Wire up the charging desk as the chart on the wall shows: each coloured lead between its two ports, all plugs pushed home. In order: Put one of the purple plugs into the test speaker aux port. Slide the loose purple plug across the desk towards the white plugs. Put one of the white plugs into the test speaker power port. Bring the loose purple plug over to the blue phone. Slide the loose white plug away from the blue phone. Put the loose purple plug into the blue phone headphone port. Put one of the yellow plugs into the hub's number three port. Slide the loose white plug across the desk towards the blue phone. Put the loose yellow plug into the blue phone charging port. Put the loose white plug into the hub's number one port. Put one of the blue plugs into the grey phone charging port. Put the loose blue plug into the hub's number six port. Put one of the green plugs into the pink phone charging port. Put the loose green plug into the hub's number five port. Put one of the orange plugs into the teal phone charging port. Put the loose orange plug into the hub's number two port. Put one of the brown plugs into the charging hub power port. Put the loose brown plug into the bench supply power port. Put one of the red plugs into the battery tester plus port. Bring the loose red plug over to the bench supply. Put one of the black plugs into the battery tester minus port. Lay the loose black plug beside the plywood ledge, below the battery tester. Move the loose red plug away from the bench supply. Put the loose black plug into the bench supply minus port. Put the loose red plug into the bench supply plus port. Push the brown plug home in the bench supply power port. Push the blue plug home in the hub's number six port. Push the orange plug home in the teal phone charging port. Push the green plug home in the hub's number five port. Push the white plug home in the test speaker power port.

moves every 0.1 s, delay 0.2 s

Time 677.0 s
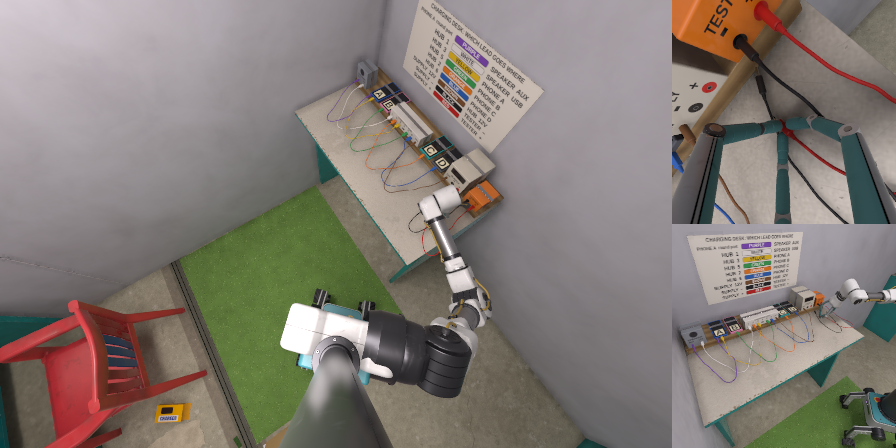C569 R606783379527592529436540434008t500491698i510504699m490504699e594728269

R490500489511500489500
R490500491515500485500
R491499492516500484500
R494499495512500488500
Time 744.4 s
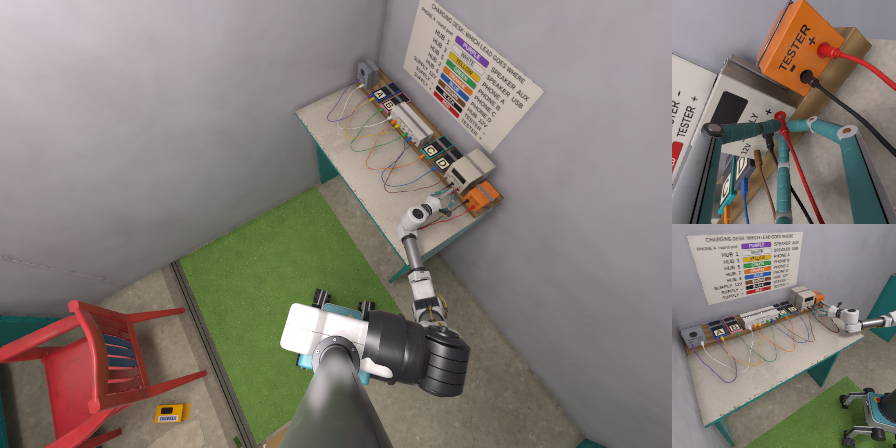C569 R619774395575533558474595480005t500490698i508506699m493504699e566745264

R503500501
R505500502
R506500503
R507500503
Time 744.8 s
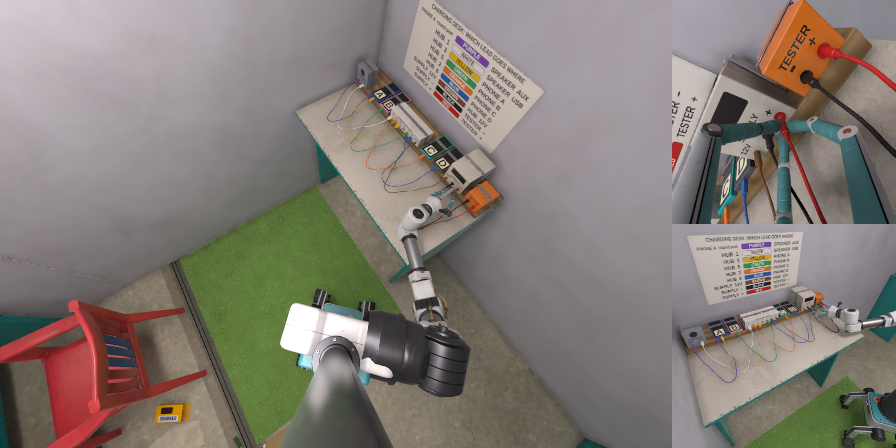C569 R619774395575533558474595480005t500491697i507506699m493504699e567745264

R506500503
R506500502
R506500502
hold
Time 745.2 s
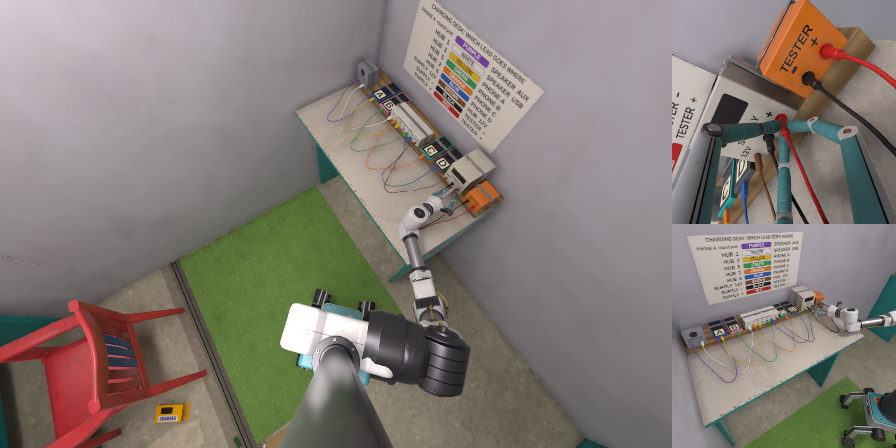C569 R621774396575533558474595480005t500491697i507507699m494505699e568745264

hold
R506499502t500519493i472481486m528483486
R508499503i472481485m529483485
R509499503t500520492
R510499504
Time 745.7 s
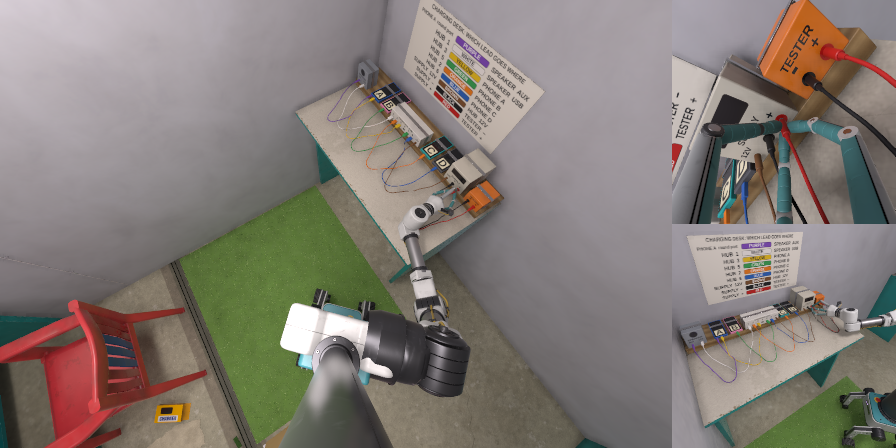C569 R622774396574533558474594480005t500491697i507507699m494505699e568745265

hold
hold
R506499497i483479488
Rm526487486
